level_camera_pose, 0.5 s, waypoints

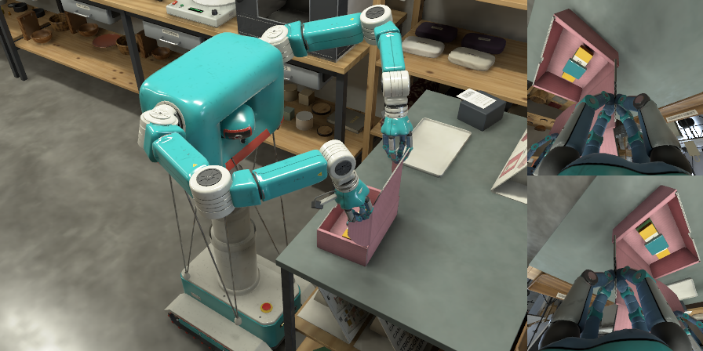R 188 1006 1013, 31 95 9, 46 -23 86, 1, tips 0 -6 122, 8 0 122, 0 8 122, -6 0 122. L 322 1003 1232, 6 94 -33, 57 24 78, 0, tips 0 7 122, 7 0 122, 0 -7 123, -8 0 123. Base. Camera 1206, -4 65 76, 100 6 0
R547751503531595509546477586001t500500500i500500500m500500500r500500500 L580751558506594467557524578000t500500500i500500500m500500500r500500500 B500500500

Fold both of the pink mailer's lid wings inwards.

R547752507532594492581478554000t500529474i461500457m500461458r540500454 L577750556522594474514524596000t500472474i461500456m500541452r540500455
